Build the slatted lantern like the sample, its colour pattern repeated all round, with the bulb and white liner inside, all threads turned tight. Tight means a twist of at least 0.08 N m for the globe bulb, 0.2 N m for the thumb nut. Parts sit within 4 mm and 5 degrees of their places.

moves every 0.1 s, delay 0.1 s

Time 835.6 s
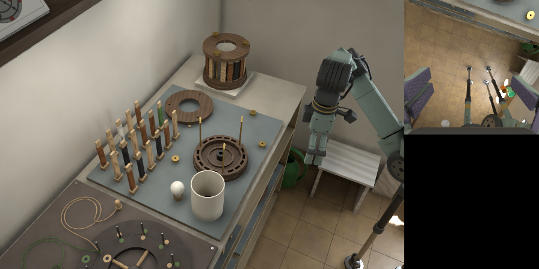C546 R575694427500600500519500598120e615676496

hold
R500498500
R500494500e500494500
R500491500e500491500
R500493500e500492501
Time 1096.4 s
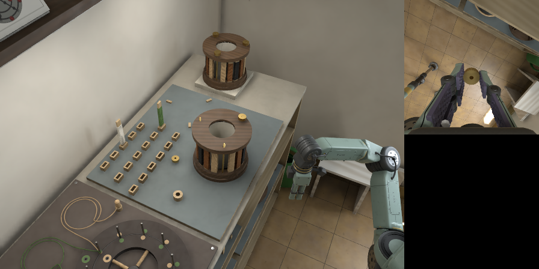C546 R585788455500600500504500600025e665764474

R500474500e500478499
R500477500e500479500
R500478500e501478500
R500479500e501478500
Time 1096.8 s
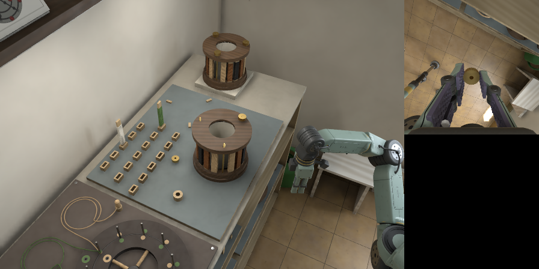C546 R585778455500600500504500600025e665755473

R500479500e501479500
R500480500e501480501
R500478500e501478501
R500476500e500477500
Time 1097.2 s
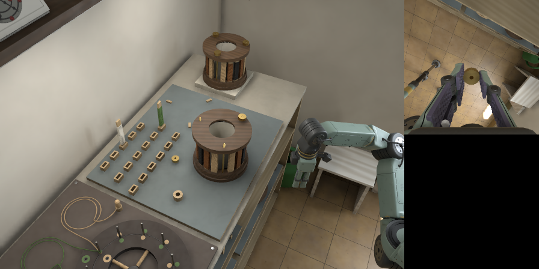C546 R585769455500600500504500600025e665746473

R500476500e500477500
R500477500e500477500
R500479500e501478500
R500479500e501479500
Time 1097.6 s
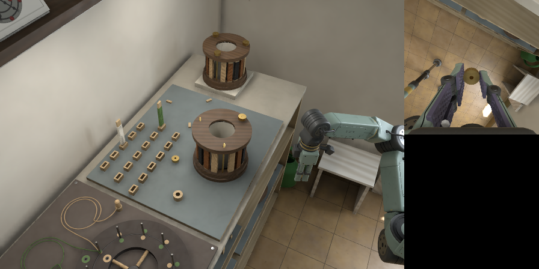C546 R585759455500600500504500600025e665737473

R500479500e501479500
R500477500e500478500
R500478500e500478500
R500478500e500478500
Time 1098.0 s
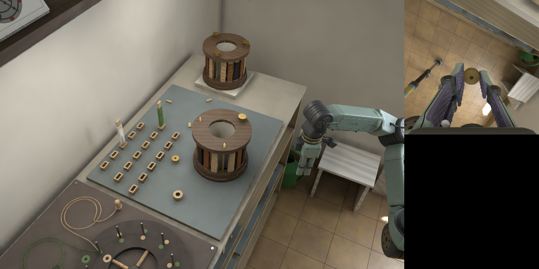C546 R585751455500600500504500600025e665728473

R500479500e501479500
R500479500e501479500
R500478500e500479500
R500479500e500479500
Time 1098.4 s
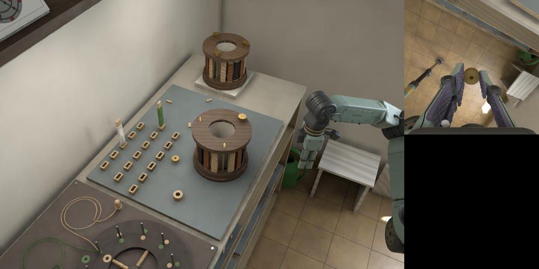C546 R585742455500600500504500600025e665719473

R500479500e500479500
R500478500e500479500
R500478500e500479500
R500480500e501480500
